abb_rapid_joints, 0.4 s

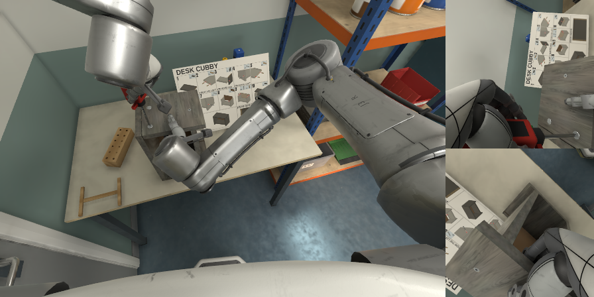R joints 79 17 -107 116 13 -87 -61, 563 113 1090, 96 27 0, 0 0 -100, 11, tips 16 35 134, 26 62 137, 5 63 135, -12 63 132. L joints 118 53 -107 126 -120 76 -112, 541 165 1230, 22 53 -82, -92 40 1, 35, tips 14 -24 134, 24 -75 135, 6 -75 134, -11 -75 131. Torso joints 888. Base. Head -5 56. Camera 124 -7 1574, 56 -5 -83, -9 -100 0
T_ROB_R: MoveAbsJ [79.3,17.3,-107.2,116.0,13.2,-87.1,-60.5], vmax, fine, tool0;
T_ROB_R: g_MoveTo 10.9;
T_ROB_R: Set_thumb [16.1,35.1,133.7];
T_ROB_R: Set_index [25.8,61.8,136.7];
T_ROB_R: Set_middle [5.5,62.6,135.4];
T_ROB_R: Set_ring [-11.8,63.1,131.9];
T_ROB_L: MoveAbsJ [118.4,53.5,-107.3,126.2,-119.7,75.9,-111.8], vmax, fine, tool0;
T_ROB_L: g_MoveTo 35.1;
T_ROB_L: Set_thumb [14.2,-23.8,133.5];
T_ROB_L: Set_index [24.4,-75.2,135.4];
T_ROB_L: Set_middle [6.2,-75.1,134.4];
T_ROB_L: Set_ring [-10.9,-74.6,131.1];
Set_torso [887.5];
Set_base [0.0,0.0,0.0];
Set_head [-5.1,55.9];

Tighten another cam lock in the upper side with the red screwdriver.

T_ROB_R: MoveAbsJ [79.4,17.4,-107.0,115.6,13.3,-86.6,-60.7], vmax, fine, tool0;
T_ROB_R: g_MoveTo 0.0;
T_ROB_R: Set_thumb [25.0,90.8,95.8];
T_ROB_R: Set_index [16.9,22.6,113.1];
T_ROB_R: Set_middle [5.7,46.1,127.1];
T_ROB_R: Set_ring [-11.8,55.8,129.6];
T_ROB_L: MoveAbsJ [117.3,53.3,-107.8,126.1,-121.1,75.5,-111.2], vmax, fine, tool0;
T_ROB_L: g_MoveTo 19.7;
T_ROB_L: Set_thumb [22.2,-80.8,103.6];
T_ROB_L: Set_index [21.1,-41.0,121.4];
T_ROB_L: Set_middle [5.8,-59.7,129.0];
T_ROB_L: Set_ring [-10.6,-65.8,128.7];
Set_torso [886.7];
Set_base [-0.1,0.1,0.0];
